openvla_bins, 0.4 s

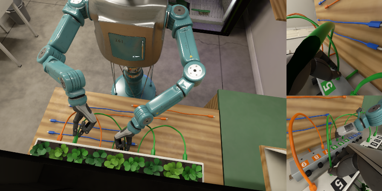R -259 153 676, -49 86 15, 83 40 39, 0, tips 13 36 125, 16 53 126, 6 45 63. L -91 267 806, 2 97 23, 96 4 -27, 0, tips 16 -38 125, 17 -55 127, 7 -45 63. Base. Camera 975, 3 -44 -90

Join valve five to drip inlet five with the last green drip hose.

126 133 128 128 128 128 0 129 132 126 128 125 126 128 128 128 129 132 126 128 128 128 0 128 124 126 129 132 126 128 128 128 128 128 128
